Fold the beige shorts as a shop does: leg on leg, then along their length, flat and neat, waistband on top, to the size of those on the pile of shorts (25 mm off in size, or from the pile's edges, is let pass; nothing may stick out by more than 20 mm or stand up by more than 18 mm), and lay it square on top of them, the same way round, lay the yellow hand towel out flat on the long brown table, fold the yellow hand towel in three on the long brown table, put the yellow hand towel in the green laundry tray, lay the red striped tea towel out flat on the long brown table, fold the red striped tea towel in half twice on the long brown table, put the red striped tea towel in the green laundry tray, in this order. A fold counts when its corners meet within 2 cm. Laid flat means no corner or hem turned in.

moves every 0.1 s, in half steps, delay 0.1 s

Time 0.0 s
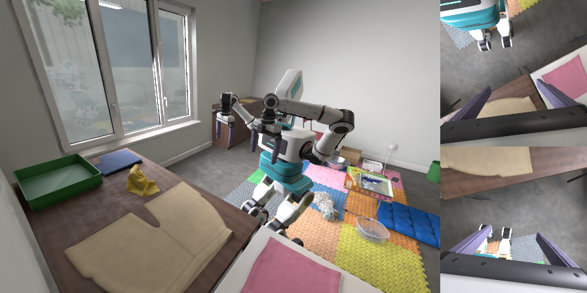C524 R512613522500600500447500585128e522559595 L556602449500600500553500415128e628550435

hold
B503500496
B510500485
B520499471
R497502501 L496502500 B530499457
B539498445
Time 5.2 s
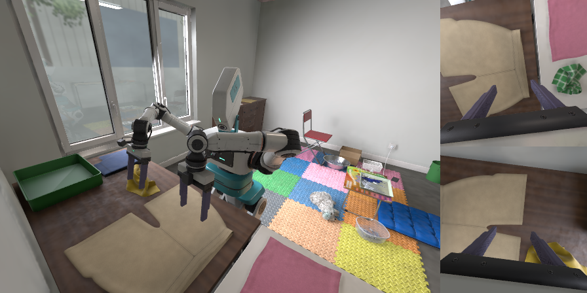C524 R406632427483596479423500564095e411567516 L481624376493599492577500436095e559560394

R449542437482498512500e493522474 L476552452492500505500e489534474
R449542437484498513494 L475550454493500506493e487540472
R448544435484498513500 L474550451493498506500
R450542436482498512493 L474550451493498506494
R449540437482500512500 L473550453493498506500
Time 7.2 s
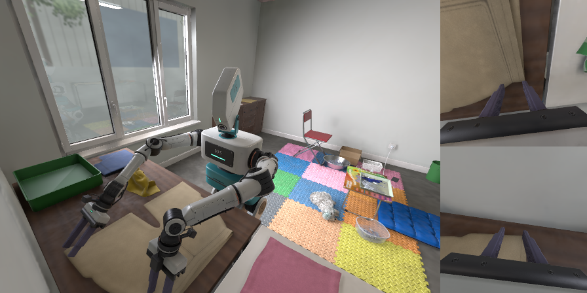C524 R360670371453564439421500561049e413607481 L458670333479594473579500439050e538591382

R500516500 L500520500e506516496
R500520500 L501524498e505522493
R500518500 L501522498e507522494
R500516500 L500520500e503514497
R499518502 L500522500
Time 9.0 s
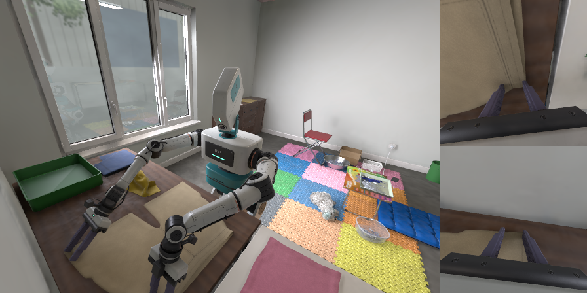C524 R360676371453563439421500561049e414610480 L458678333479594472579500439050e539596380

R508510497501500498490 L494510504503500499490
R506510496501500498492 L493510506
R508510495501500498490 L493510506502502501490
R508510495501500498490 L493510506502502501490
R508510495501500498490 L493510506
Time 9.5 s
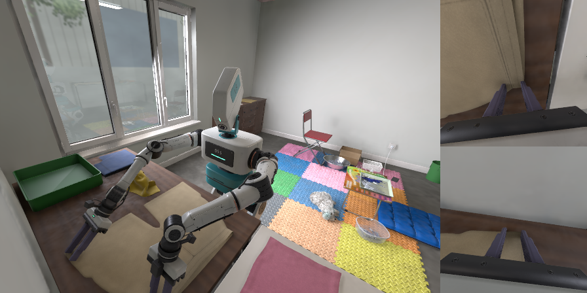C524 R361676370453563439421500561038e415610479 L457678334479594473579500439040e538596381

R508510497503500499490 L493510506500500500490
R508510497503500499490 L493510506500500500490
R506510496501500498494 L493510506502500501490
R506510496501500498491 L493510506
R508510497501500498493 L493510506503500499490
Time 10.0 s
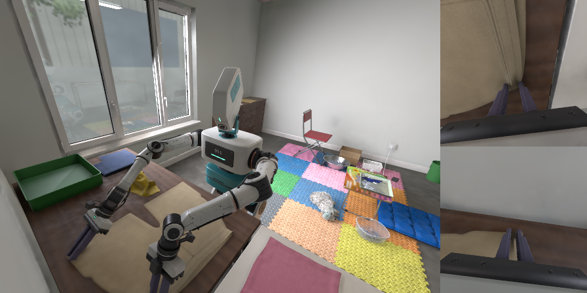C524 R362676369453563439421500561014e415610478 L455678335479594472579500439020e537596381

R510510495501500498495 L492510505503500499490
L494510504502500501490
R505510498
L497510503500500500490
L497510501501500498494
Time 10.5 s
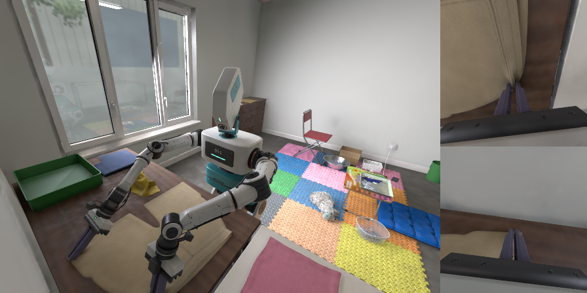C524 R363676368452563439421500562004e416610478 L454678336479594472579500439012e536596381

R503510497503498499490 L499510502503502499494
L500510500502502501495
R504510500 L500510500500500500495
L500510500501500498495
hold
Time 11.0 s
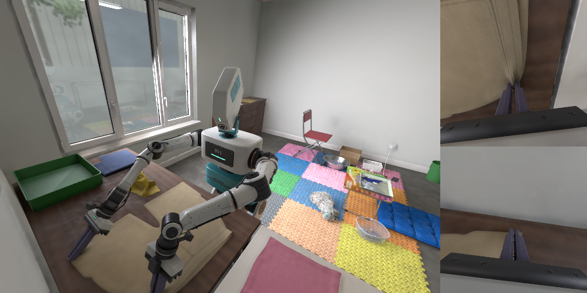C524 R363676368453563439421500561003e416610478 L454678336479594472579500439009e536596381

hold
R505478504501500498500 L504488501497500503500
R506448511 L507468503493500508500
R507438516497500501500 L509462505491500507500
R511452515 L508468507492500505500
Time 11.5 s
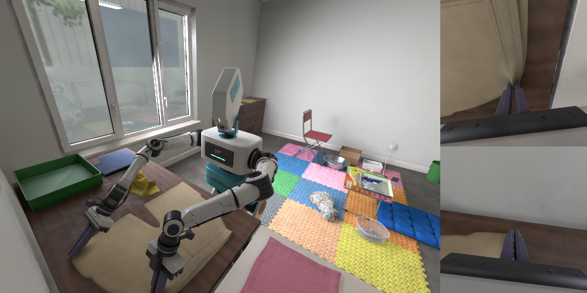C524 R364671369453564439421500561003e414606480 L455675336477592470579500439009e539593381

R511464515e484476526 L508476507494500504500
R512460518e483478528 L507476509496500505500
R515458521 L510474513494500504500
R517456522499500502500 L511474515495500502500
R518458524 L513476516495500502500
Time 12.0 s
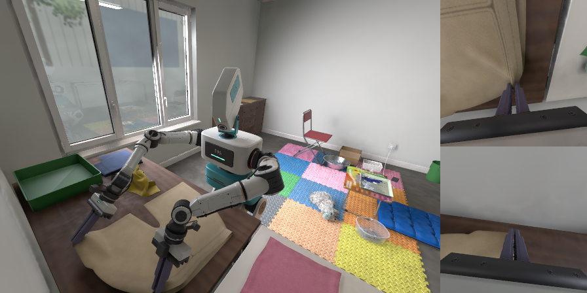C524 R368659374453563438421500561003e410597488 L457667339472589464579500439009e546587381

R520458527 L513474516494500504500e529492496
R521458529498500499500 L513474516494500504500
R525458531 L514476518497500503500
R525458531 L514474520495500502500
R525458531499500502500 L516474519494500504500
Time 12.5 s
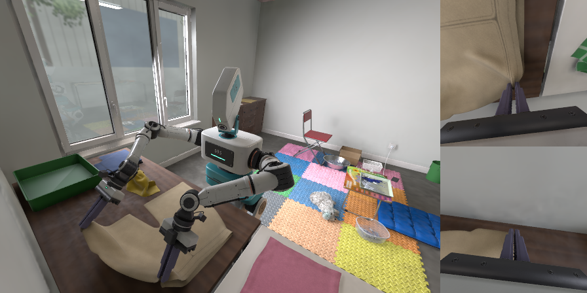C524 R374647382452561437421501561003e407587497 L460660344469586460579500439009e554583380

R527458536 L516476519494500504500
R529458537 L517476522496500505500
R528458539 L518474524495500502500
R530460539500500500500 L518474524495500502500
R533458543499500502500 L518474524494498504500
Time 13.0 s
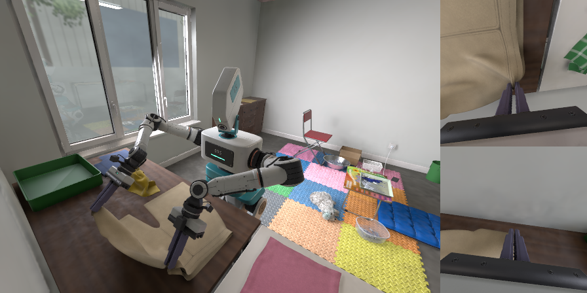C524 R381635392451560437421500561003e406579507 L465653349465582455579500439009e562579382

R536456546 L520474527494500504500
R536456546e506470545 L523474528494500504500
R536456546500500500500e508472546 L523474528496500505500
R537458549e506478545 L523474530497500503500
R540458552500500500500e505480547 L523474530495500502500
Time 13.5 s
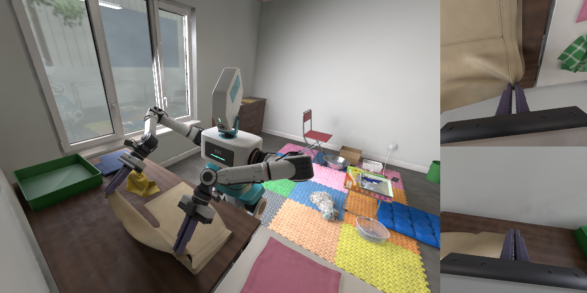C524 R391623404451559436421500561003e407572520 L471645357462578451579500439009e570576384

R540458552e508480546 L525476531494500504500
R540460552497500501500e509484544 L525476531494500504500
R539462549e509486542 L523476530494500504500
R536466550e510486540 L523478530495500502500
R537466549 L523480530495498502500
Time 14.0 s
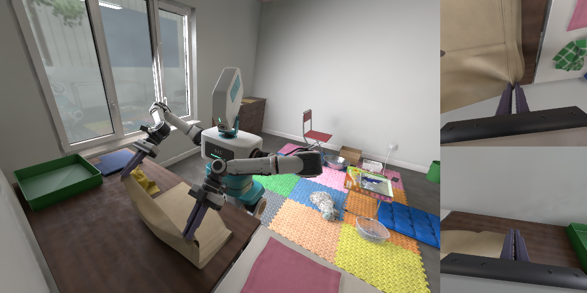C524 R402611418450557435421500561003e409567532 L477638365458574447579500439009e578573386

R536468546 L521482528494498504500
R521482528 L513490516
R508494507 L505496504500500500500
hold
R498500499499500502500
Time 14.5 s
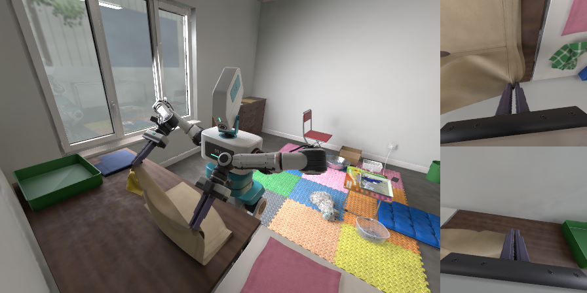C524 R409605428450558435421500561003e411565539 L482634371457571444579500439009e581572387

hold
hold
hold
hold
hold
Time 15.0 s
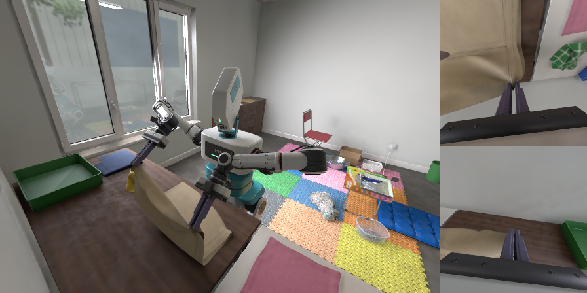C524 R409605427450557435421500561003e411565539 L482635371457571444579500439009e581572387

hold
hold
hold
hold
hold
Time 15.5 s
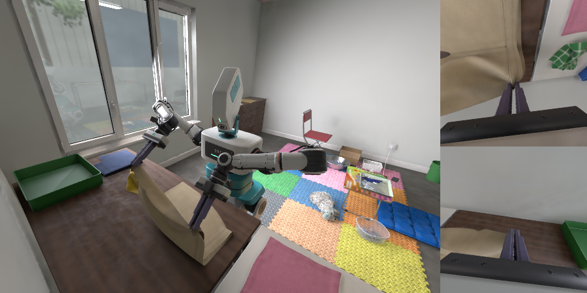C524 R409605428450557435421500561003e411565539 L482635371457571444579500439009e581572387

hold
hold
hold
hold
hold
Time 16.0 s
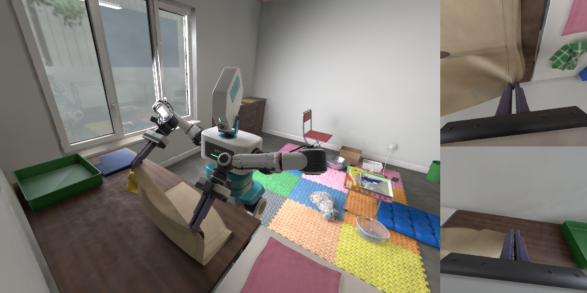C524 R409605427450557435421500561003e411565539 L482635371457571444579500439009e581572387

hold
hold
hold
hold
L498500499 B499500500
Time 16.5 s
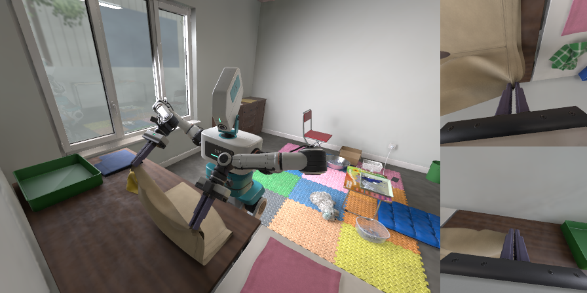C524 R409605427450557435421500561003e411565539 L482635371457571444579500439009e581572387

R496500499 L496500499
R497498497 L497500497 B498500500
R496500494 L496500494 B496500500
R494500493 L494500493 B495500500
R491498495 L492498493 B495500501
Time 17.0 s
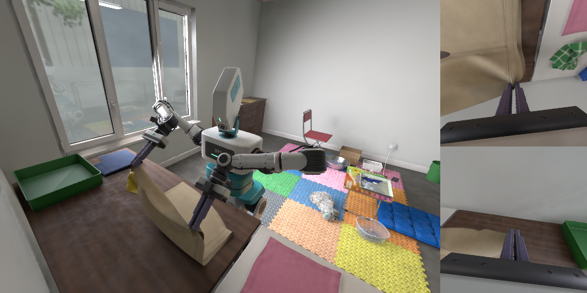C524 R409605427450557435421500561003e411565540 L481635371457571444579500439009e581572388

R491498490 L491498490 B494500501
R492500488 L491500490 B493500501
R491500490 L489500489 B492500501
R487500489 L486500486e494496500 B492500501
R485500488 L486500486500502500500e491496501 B491500501
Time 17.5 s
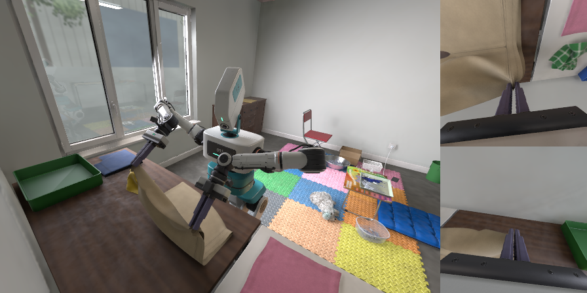C524 R409605427450557435421500561003e413566540 L482635371457571444580500439009e582572390

R486498486 L486498486e491498501 B490500501
R486498486 L484500485e488500498 B489500501
R484500485500502500500 L483500483 B488500501
R481500482 L481498482 B488500501
R481498482 L482498480 B487500501
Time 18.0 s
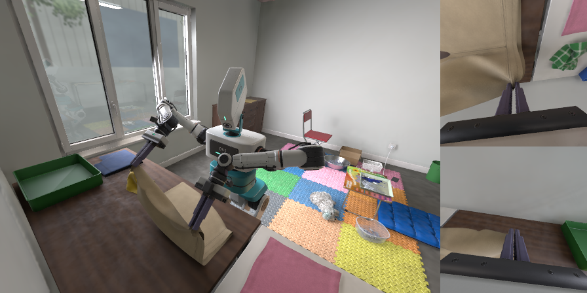C524 R409605427450558435421500561003e416566541 L481635371457571444579500439009e583572395

R481498482 L480500479 B486500501
R481500482 L480500479 B486500502
R480500479e503496486 L478498479 B486500502
R478500479 L477500476499502502500 B485500501
R477498481 L476498478 B484500501
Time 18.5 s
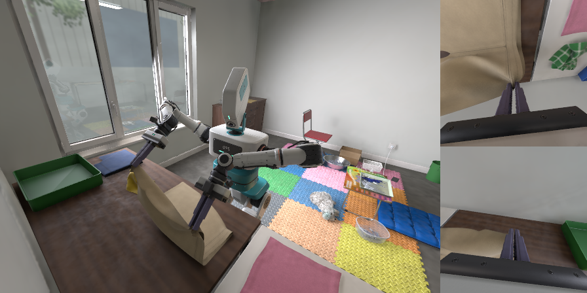C524 R409606427450558435421500561003e421566543 L481635370458571444580500440009e584572400

R477498481 L476498478 B484500502
R478500479500502500500 L477500476 B484500502
R477500476 L476500474 B484500502
R477498476 L475500475 B484500502
R476498478 L474498477498502499500e474498501 B483500502
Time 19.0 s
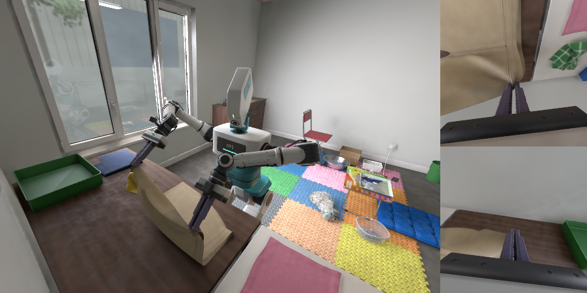C524 R409605427450558435421500561003e426567544 L481635370457571444579500439009e585574406

R476498478 L473498477e474498501 B483500501
R476500478 L475498475e475502499 B483500501
R474500477 L474500473 B483500502
R474500477499502502500 L476500474 B483500502
R477498476 L475500475 B483500502
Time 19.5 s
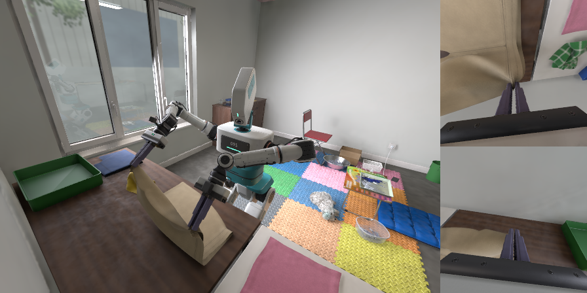C524 R408606427451558435420500561003e431568545 L481635370457571444579500439009e584574413

R476498478 L475498475 B483500502
R476500478 L474498477500502500500 B483500502
R476498478498502499500 L474498477 B484500501
R476498478 L475500475 B484500501
R476500480 L475500475 B484500502
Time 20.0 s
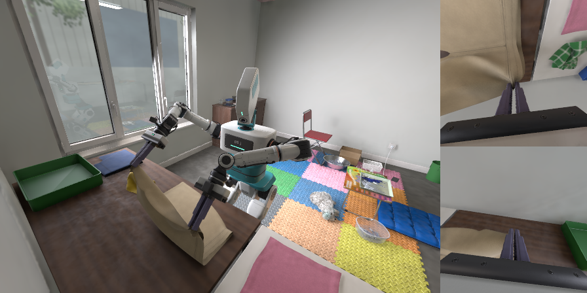C524 R408605427450557435421500561003e438570545 L481634370457571444579500439009e584577420

R477500481 L476500478 B485500502
R480500479 L478498479 B485500502
R480500479 L478500479499502502500 B485500501
R479498483 L480500479 B486500501
R480498484500502500500 L479498481 B487500501
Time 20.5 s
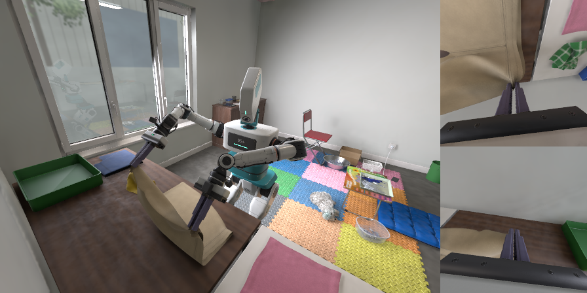C524 R408606426450557435421500561003e443573545 L481635370457571444579500439009e583580426

R483500483 L479500481 B488500502
R483500483 L481498482 B488500502
R484498485499500502500 L485500483 B488500501
R484500487 L484500485 B489500501
R485500488 L484498485 B490500501
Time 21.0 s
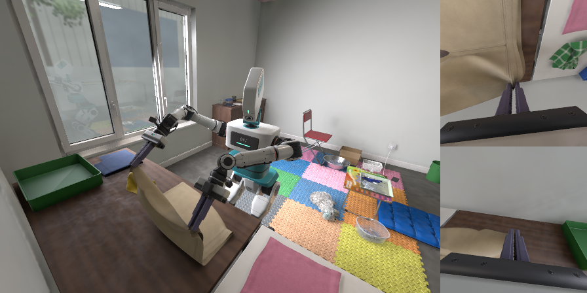C524 R408605426450558435421500561003e449575545 L481635370457571444579500439009e581583432

R485500488 L484500485 B491500501
R487498491 L487500489500502500500 B492500501
R488498491 L489498489 B493500501
R491500490 L489500489 B493500500
R492500493500502500500 L490500492 B494500500
